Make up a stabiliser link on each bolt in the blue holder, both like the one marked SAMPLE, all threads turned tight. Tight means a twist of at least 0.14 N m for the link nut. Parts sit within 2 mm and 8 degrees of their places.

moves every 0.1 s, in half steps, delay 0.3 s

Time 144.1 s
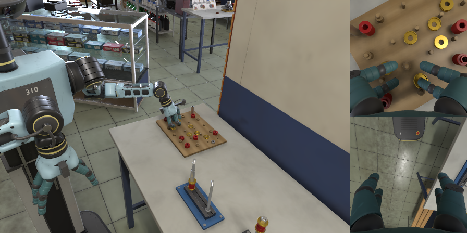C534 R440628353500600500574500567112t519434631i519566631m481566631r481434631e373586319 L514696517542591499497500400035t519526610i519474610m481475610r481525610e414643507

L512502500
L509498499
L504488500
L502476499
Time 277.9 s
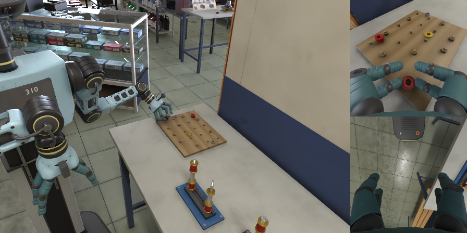C534 R440628353500600500574500567112t519434631i519566631m481566631r481434631e373585319 L504690526574560471463500407018t519517609i519483609m481482610r481518610e411657487

L580422392499486498500m500505497
L589424375499484498500r500495497
L590428362499482498500e544528453
L587432354499482498500r500495497e556530446
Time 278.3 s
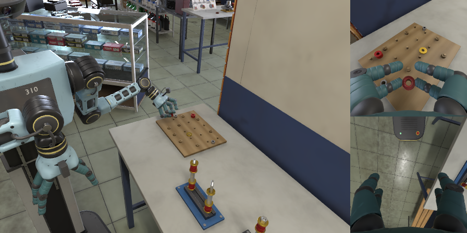C534 R440628353500600500574500567112t519434631i519566631m481566631r481434631e373585319 L513679515575561475469500405018t519517609i519483609m481482610r481518610e411658484

L584436349500480496500m500505497
L579438345500480496500
L572440341501480497500r500494497
L565444338499480498500
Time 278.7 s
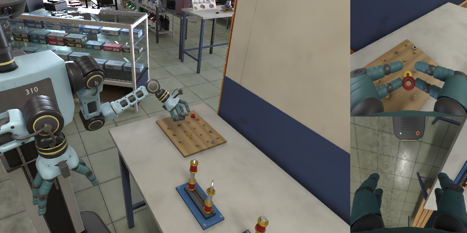C534 R440628353500600500574500567112t519434631i519566631m481566631r481434631e373585319 L526670496577561482477500403018t519517609i519483609m481482610r481518610e417662479

L557448336499478498500m500505497
L550450333499478498500
L541452329501478497500r500494496e561494395
L533454325501478497500m500506497e554486395
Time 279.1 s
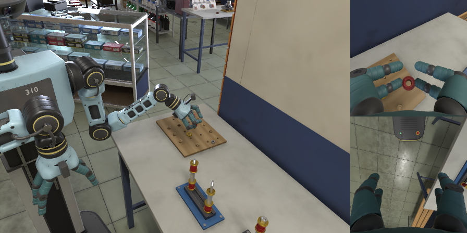C534 R440628353500600500574500567112t519434631i519566631m481566631r481434631e373585319 L538662471579561490488500401018t519517609i519483609m481482609r481518610e428665467

L525458323501480497500
L518460320501480497500
L508462319501480497500r500493496
L501466319499480498500e528458395
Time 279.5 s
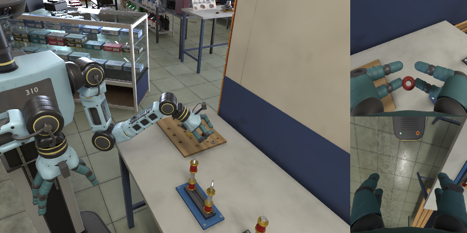C534 R440628353500600500574500567112t519434631i519566631m481566631r481434631e373585319 L545655444579561500500500400018t519517609i519483609m481482609r481518609e438665451

L494472326499482498500e523456405
L490478338501482497500e521454418
L486486359501486497500e527462442
L484494382501488497500m500507496e527468461
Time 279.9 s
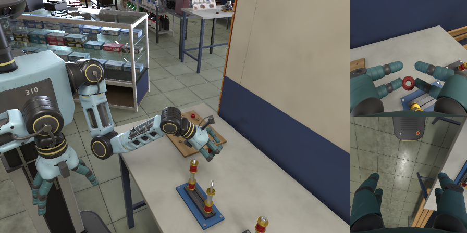C534 R440628353500600500574500567112t519434631i519566631m481566631r481434631e373585319 L547650416579561509511500401018t519517609i519483609m481482609r481518609e443660434

L486504414499492498500
L488510441500494500500
L493510467
hold
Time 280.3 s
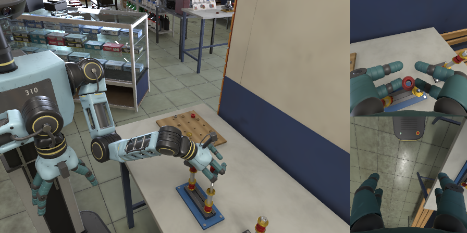C534 R440628353500600500574500567112t519434631i519566631m481566631r481434631e373585319 L546649394578560516520500402018t519517609i519483609m481482609r481518609e447654423

Lr500492496
hold
hold
hold
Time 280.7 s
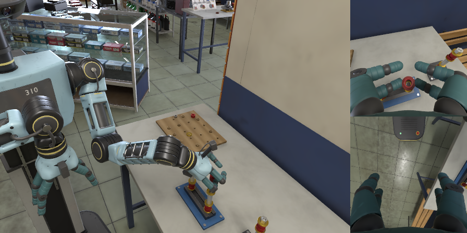C534 R440628353500600500574500567112t519434631i519566631m481566631r481434631e373585319 L545650388578560517521500402018t519517609i519483609m481482609r481517609e448652420

Lm500508496
hold
L498498504
hold
hold
Lr500492495
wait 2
L498502501
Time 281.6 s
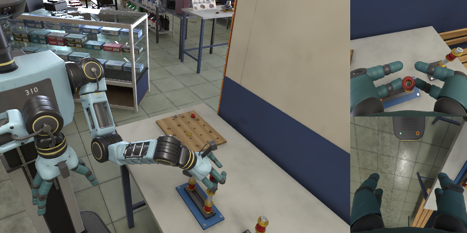C534 R440628353500600500574500567112t519434631i519566631m481566631r481434631e373585319 L545650388578560517521500402018t519517609i519483609m481482609r481518609e448652421

L498506501
L498510501r500491495
L498510501m500508495
L497510502m500509495
L497512502
L497516502
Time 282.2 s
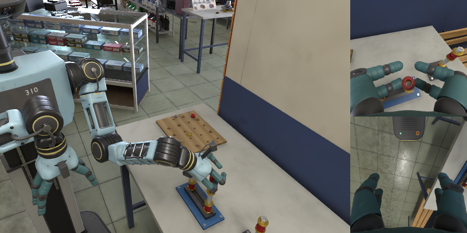C534 R440628353500600500574500567112t519434631i519566631m481566631r481434631e373585319 L545651388578560517521500402018t519517609i519483609m481482609r481517609e448652421

L498522501
L498532501
L498542501
L498546501r500491494
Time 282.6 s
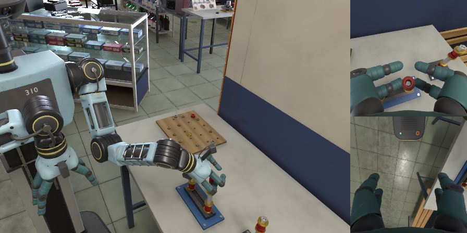C534 R440628353500600500574500567112t519434631i519566631m481566631r481434631e373585319 L545654388578560517521500402018t519517609i519483609m481483609r481517609e447653421

L498546501
L497538502
L497528502t500506500i500494500m500503496r500497495
L498516501t500507500i500492500m500500496r500500496
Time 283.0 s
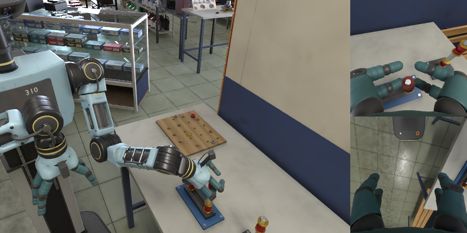C534 R440628353500600500574500567112t519434631i519566631m481566631r481434631e373585319 L545661388578560517522500402018t519517609i519483609m481483609r481517609e445655423

L498508501i500493500m500499496r500501496
Lm500499498r500501498
Lm500498499r500502499
Lm500497500r500503500
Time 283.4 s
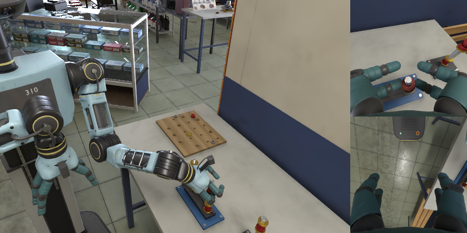C534 R440628353500600500574500567112t519434631i519566631m481566631r481434631e373585319 L545665388578560517521500402029t519523609i519478609m481481608r481518607e445655424

Lm500497501r500504501
Lm500496502r500504503
Lm500497503
hold
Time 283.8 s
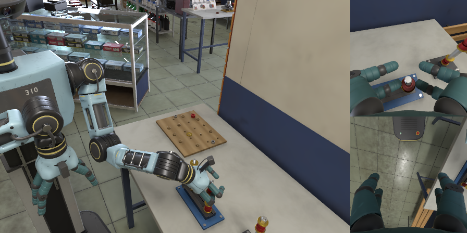C534 R440628353500600500574500567112t519434631i519566631m481566631r481434631e373585319 L545665388578560517521500402033t519524609i519475609m481479606r481521606e445655424

hold
L486486500
L472474497e493502500
L454454491e496504505
L442440494498500501500e497504507
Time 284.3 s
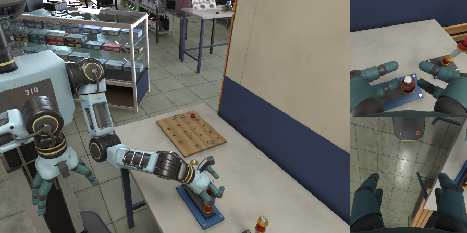C534 R440628353500600500574500567112t519434631i519566631m481566631r481434631e373585319 L545665388578560517521500402033t519524609i519475609m481476609r481524609e444655424

L445430521498504504500
L458430557497510507500
L490448604498516511500
L521468641500522514500
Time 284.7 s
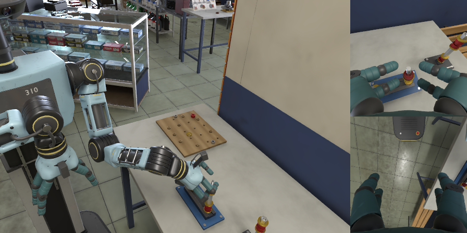C534 R440628353500600500574500567112t519434631i519566631m481566631r481434631e373585319 L538658387578560517521500402033t519524609i519475609m481476609r481524609e443656425

L540490664501524516500e528522570
L550502675501526516500e535520577
L549510677500526514500e538516582
L546514680500526514500e540510581
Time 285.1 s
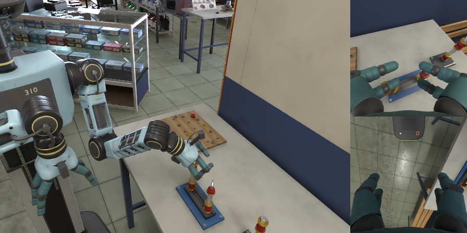C534 R440628353500600500574500567112t519434631i519566631m481566631r481434631e373585319 L537651402575565509512500401033t519524609i519475609m481476609r481524609e442659430

L538518679500526514500e539506584
L532522681501526516500
L525526681501526516500
L521530681502526515500
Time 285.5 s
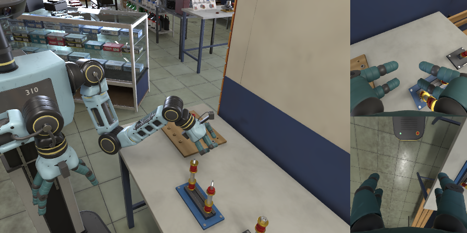C534 R440628353500600500574500567112t519434631i519566631m481566631r481434631e373585319 L545653430570572498497500400033t519524609i519475609m481476609r481524609e448662442

L512534679502526515500
L505536679504524514500
L498538679505524516500
L492540678505524516500
